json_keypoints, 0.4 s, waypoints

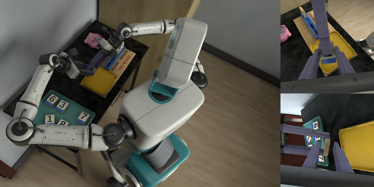R 444 86 144, -1 71 -71, 0 -71 -71, 34. L 444 103 142, 0 -70 -71, -100 0 0, 41. Base. Camera -150 453 1072, 31 -45 -84, -61 -77 19
{"right": {"points": [445.3, 1.3, 229.4, 444.5, 105.2, 163.4, 444.5, 67.0, 125.4]}, "left": {"points": [444.4, 187.0, 227.3, 414.0, 102.6, 142.0, 474.9, 102.6, 142.0]}, "base": [0.0, 0.0, 0.000]}

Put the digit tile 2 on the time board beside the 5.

{"right": {"points": [445.3, 0.4, 229.2, 444.8, 94.0, 153.0, 444.8, 76.6, 135.6]}, "left": {"points": [444.4, 187.0, 227.3, 418.8, 102.6, 142.0, 470.0, 102.6, 142.0]}, "base": [-0.1, 0.0, 0.000]}
